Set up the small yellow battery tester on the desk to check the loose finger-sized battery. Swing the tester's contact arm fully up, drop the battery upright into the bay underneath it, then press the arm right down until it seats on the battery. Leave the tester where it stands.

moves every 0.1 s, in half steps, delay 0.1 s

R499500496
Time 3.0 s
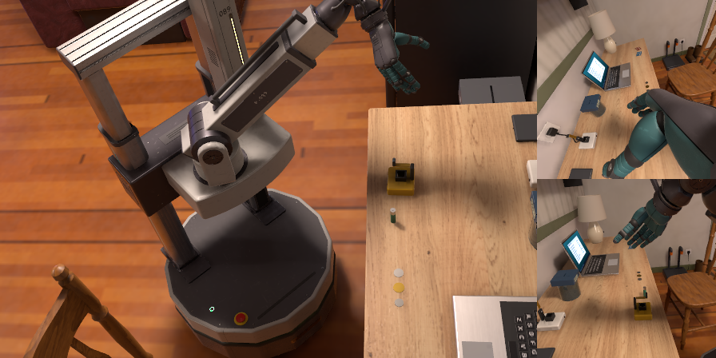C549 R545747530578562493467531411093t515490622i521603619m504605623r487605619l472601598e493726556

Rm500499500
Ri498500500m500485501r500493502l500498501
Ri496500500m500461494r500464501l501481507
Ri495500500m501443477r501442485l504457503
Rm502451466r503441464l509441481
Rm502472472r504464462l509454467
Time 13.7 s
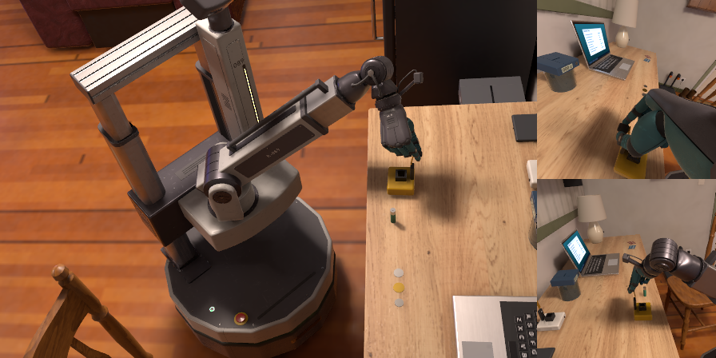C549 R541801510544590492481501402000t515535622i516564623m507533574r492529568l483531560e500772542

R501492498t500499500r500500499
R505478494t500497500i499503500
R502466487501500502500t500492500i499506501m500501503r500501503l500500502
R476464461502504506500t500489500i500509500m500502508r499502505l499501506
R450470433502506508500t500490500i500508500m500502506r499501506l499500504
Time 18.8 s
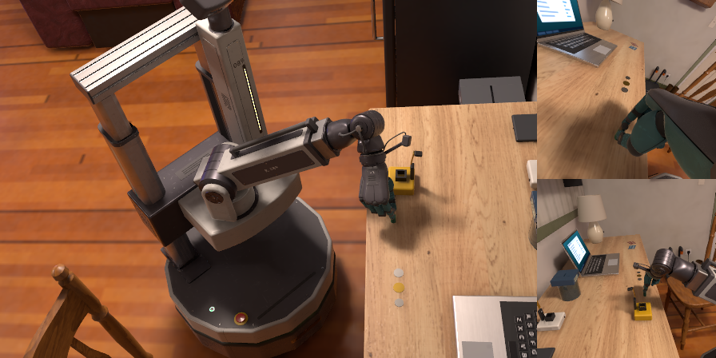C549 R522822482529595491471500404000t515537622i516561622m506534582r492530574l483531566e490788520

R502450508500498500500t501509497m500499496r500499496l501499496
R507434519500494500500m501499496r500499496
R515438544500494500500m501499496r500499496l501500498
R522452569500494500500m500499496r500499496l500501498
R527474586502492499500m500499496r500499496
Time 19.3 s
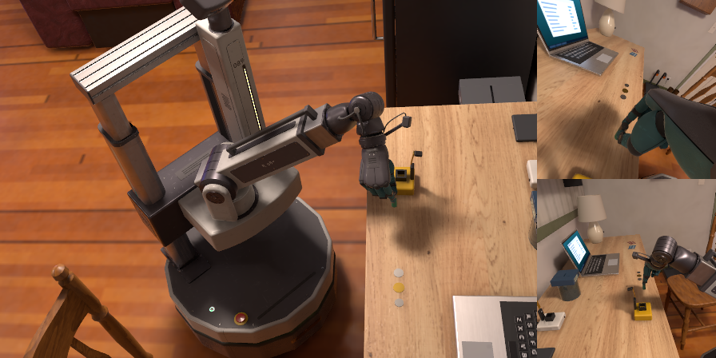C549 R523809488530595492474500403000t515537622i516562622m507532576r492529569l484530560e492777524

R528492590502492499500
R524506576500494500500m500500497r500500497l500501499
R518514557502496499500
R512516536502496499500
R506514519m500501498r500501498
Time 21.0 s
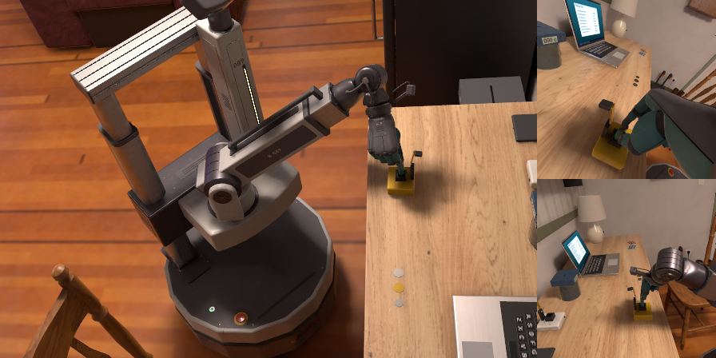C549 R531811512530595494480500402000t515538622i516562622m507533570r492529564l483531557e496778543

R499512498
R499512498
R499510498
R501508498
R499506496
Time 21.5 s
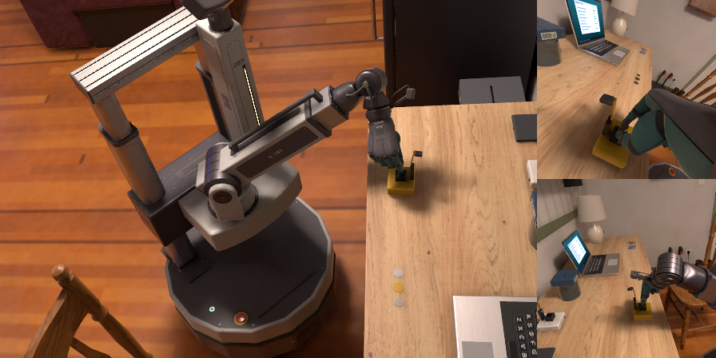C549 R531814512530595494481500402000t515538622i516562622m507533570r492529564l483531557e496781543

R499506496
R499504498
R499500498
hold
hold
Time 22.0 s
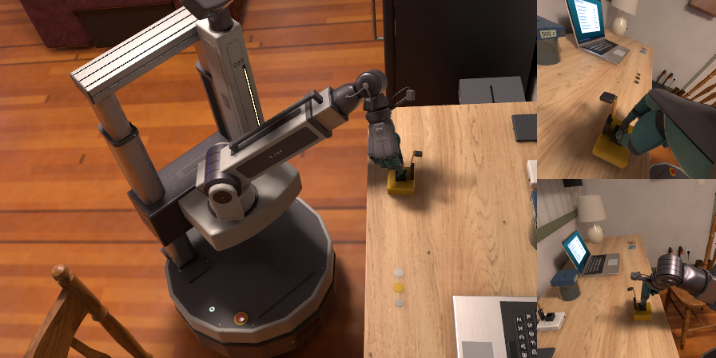C549 R531815512530595494480500402000t515538622i516562622m507533570r492529564l483531557e496782543

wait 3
R499500498501500498500t501508497
Rt500503499i500497499
R499500498499500498500t500499500i500501500r499500500
Rr500499500
R499498498t500499500r501500500
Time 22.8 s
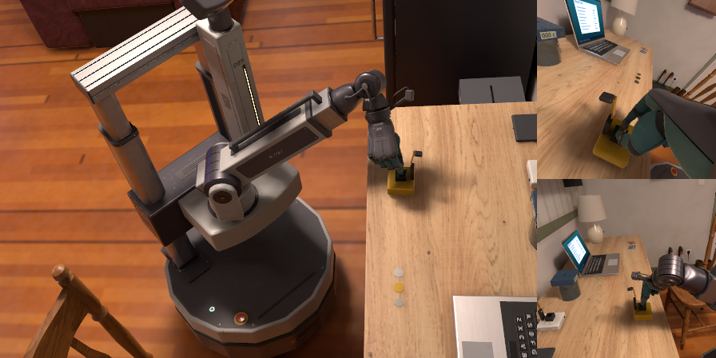C549 R531815512532595494480500402000t515536622i516563622m507533570r492529565l483531557e495782543

R501494498t500499500i500501500r500500499
R501482498499500496500t500498500i500502500
R501470496498500494500t500494500i500507501m500500503r499500502l500500502
R509458495500500492500t500490500i499508501m500502506r500500503l499501505
R521454494500500492500m500502508r499502507l500500505
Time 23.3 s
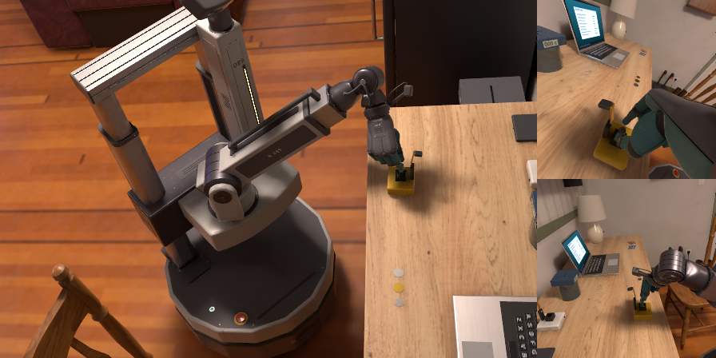C549 R531810512535594493481500402003t515532622i516568623m507533572r492528566l483531558e495779543

R535460492497500490500m499502511r499501506l500500509
R545470491497498490500t500504500i500497500m499502511r499503509l500501510
R537482491500500492500t500506500i500493499
R523492493r500501503
R511496495499500498500t500504500i501496500
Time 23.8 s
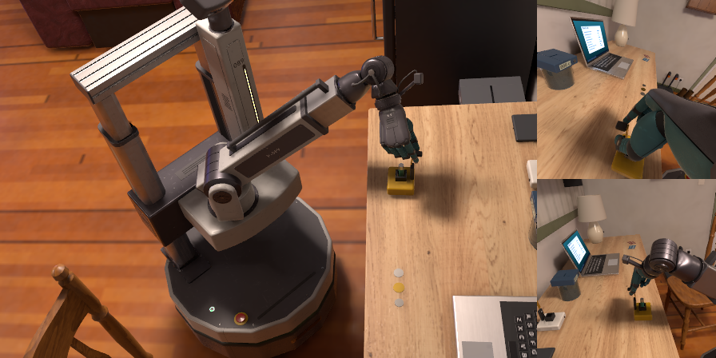C549 R541802510542591492481501402006t515530622i515566623m506536586r491532578l482532570e501772542

R505498496t500503500i500500501
Rt500503499l501500500
R501500498t500507498i500495499m500499496r500499496l501499497
Rt500507498i500494499m500498496l501499496
Ri501495499m500498496r500499496l501499496
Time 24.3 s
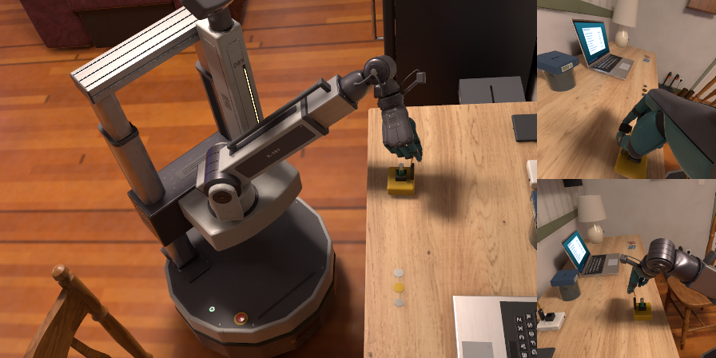C549 R542801510542590492481500402000t515536621i515564622m506535584r492531577l482532568e502772542

Rm500498496r500499496l501499496
Rm501499496r500499496l501500496
Rm501499496r500499496l501500497
Rt501504499m500499496r500499496l501500498
hold
Rm500500497r500500496l500500499
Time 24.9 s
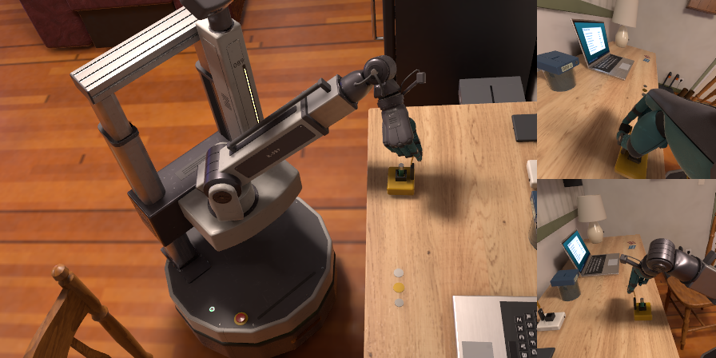C549 R542801510542590492481500402000t515536621i516564622m507533576r492529570l483530561e502772542

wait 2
R494498500
R487494499t500505498i500495499m500500498r500500497l501500499
R478494502
R470496503t501505498
R466500504r500500497
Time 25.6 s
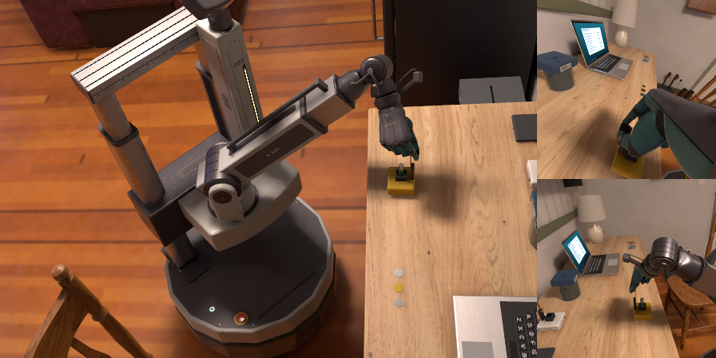C549 R539800511542590492481500402000t515537621i515564622m507533574r492529567l483530559e500771543

R464506504
R464514504
R468520503
R474524503
R482524501
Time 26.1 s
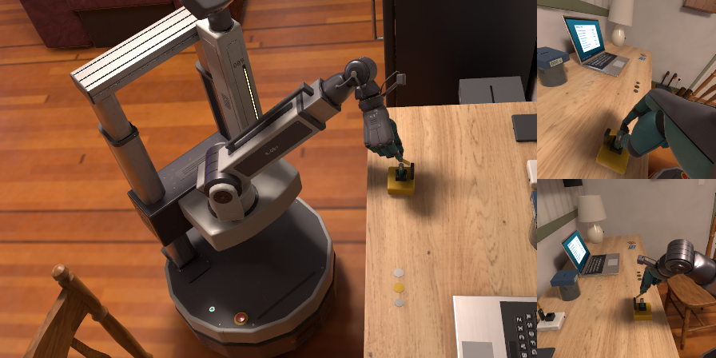C549 R530803513542590492481500402000t516537621i515564622m507533573r492529566l483530558e490775544

R487522499
R493518498
R496512499
R498508499
R499506498
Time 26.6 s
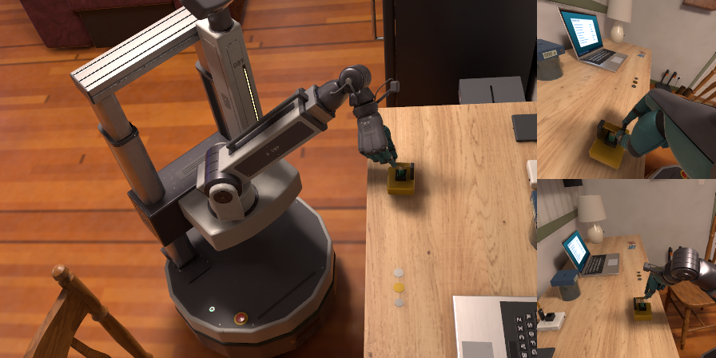C549 R526808513542590492481500402000t516537621i515564622m507533573r492529566l483530558e487780545

R499506498
hold
Rt499504499i501494499
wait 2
R499502498499500498500t500502499i500497499r500500499
R499502498501500496500t501500500i499500500r500500499l500500499
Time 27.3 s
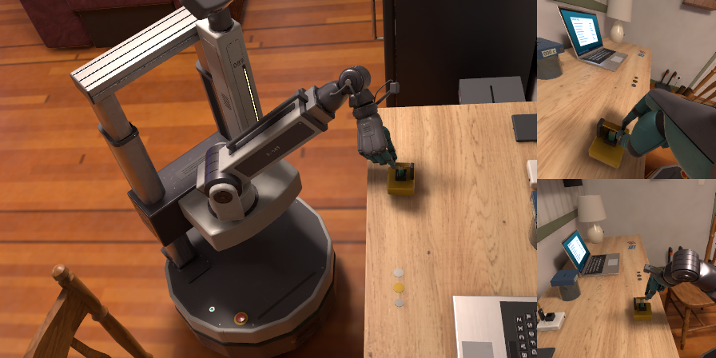C549 R526809513542590492481500402000t516537621i516564622m507533573r492529566l483530558e487780545

Ri500501500r499500500l499500500
Rt500499500i500501500r499500500l500500501
R499498496t500499500r501500500l501500501
R497494497t500498500i500501500r501500500l501500500
R493482498t500495500i500505500m500500501l501500501
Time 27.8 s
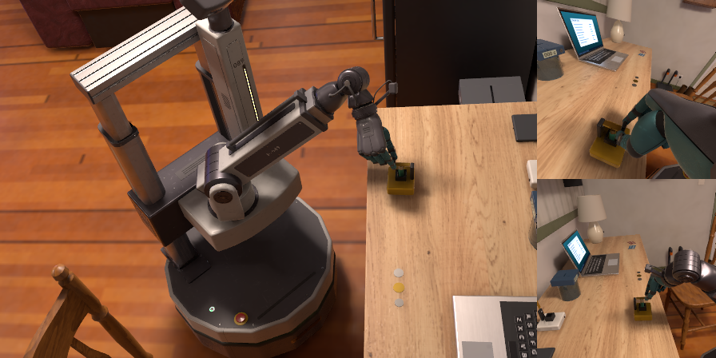C549 R526810513544590492481501402000t516535621i515566623m507533573r492529566l482530558e486781544

R490470501t500487500i500510500m500501507r499501504l500500506
R490450501t499484501i500513500m500502506r499501506l500500505
R491432498499500498500t499484501i500514500m499503506l499502509
R493426498t499486500i500513499m499502504r499501503
R493428498t500491500i500508499r499501503
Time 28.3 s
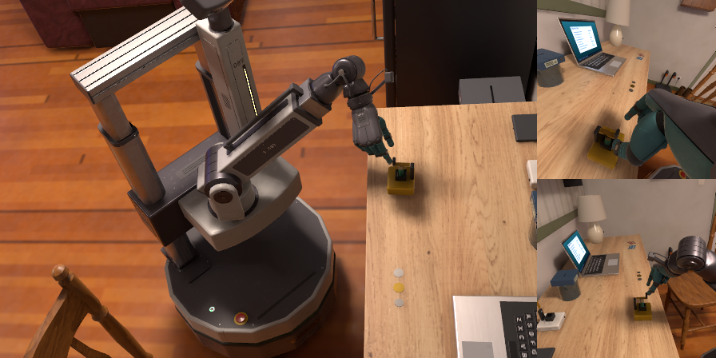C549 R524798514544589492481501402024t515519622i515580623m507535580r492530572l482531564e484771545

R495436497499500498500i500502500m500501503r499501503l500501503
R496448499t500498500r500501503
R498468499i500498500m500500504
R499484496l501500501
R501494496r500500501l501500501
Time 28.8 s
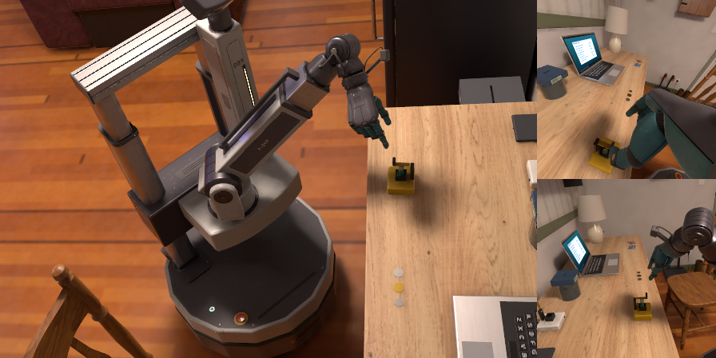C549 R522783514545589492481501402037t515510622i515586623m506536584r491532577l481532570e484758545

hold
R499500498
hold
hold
hold
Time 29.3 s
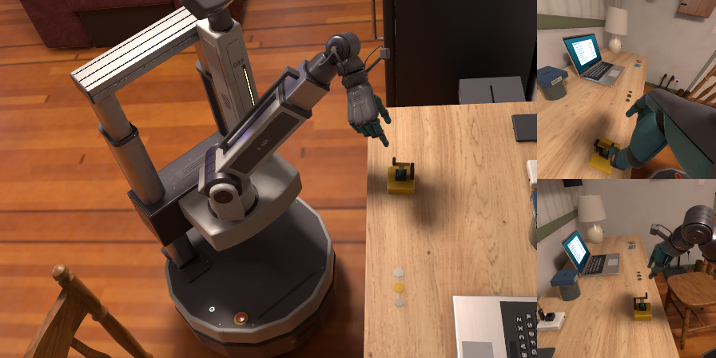C549 R522782514545589492481500402036t515510622i516585622m506536587r491532578l482532570e484757545

hold
hold
hold
hold
hold
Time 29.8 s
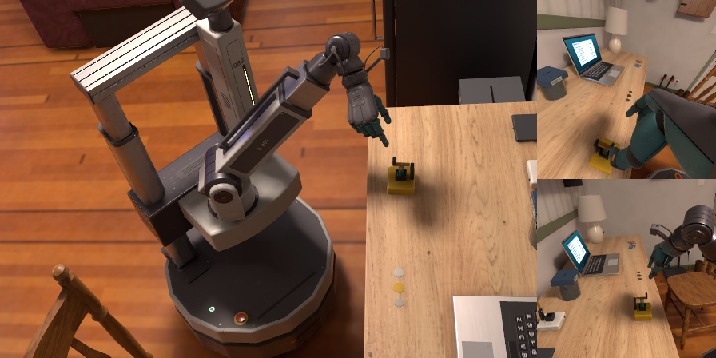C549 R522782514545589492481500402036t515510622i516585622m506536587r491532578l482532570e484757545

done
